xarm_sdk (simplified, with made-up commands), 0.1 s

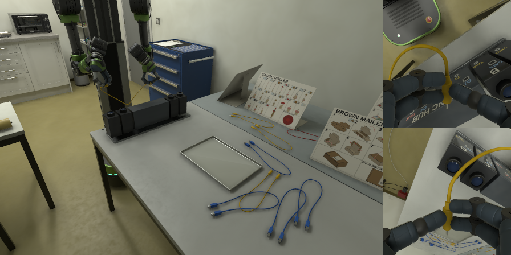R 495 -157 1030, 38 11 -92, -67 71 -20, 3, tips 0 -9 127, 12 11 131, -12 10 130. L 335 165 943, 0 5 -100, 51 86 4, 3, tips 0 10 127, 12 -10 130, -12 -10 130. Base. Camera 1729 -345 1479, -73 45 -51, 50 86 3
right.set_servo_cartesian([494.8, -156.9, 1029.6, -168.0, 20.0, -132.6])
right.set_gripper_position(20)
right.move_thumb(0.0, -9.5, 127.1)
right.move_index(11.5, 10.9, 130.6)
right.move_middle(-11.5, 10.2, 130.4)
left.set_servo_cartesian([334.8, 165.1, 943.0, 177.6, -1.6, 149.1])
left.set_gripper_position(24)
left.move_thumb(0.0, 10.5, 126.8)
left.move_index(11.5, -9.9, 129.8)
left.move_middle(-11.5, -10.3, 130.1)
base.move(0.0, 0.0, 0.0)

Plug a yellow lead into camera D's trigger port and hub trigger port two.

right.set_servo_cartesian([450.1, -173.0, 969.5, -176.5, 15.9, -142.3])
right.set_gripper_position(0)
right.move_thumb(0.0, -1.1, 122.4)
right.move_index(11.5, 1.8, 125.2)
right.move_middle(-11.5, 2.1, 126.0)
left.set_servo_cartesian([327.9, 158.0, 923.5, 180.7, 0.0, 153.6])
left.set_gripper_position(0)
left.move_thumb(0.0, 2.6, 122.1)
left.move_index(11.5, -2.1, 125.2)
left.move_middle(-11.5, -2.9, 126.0)
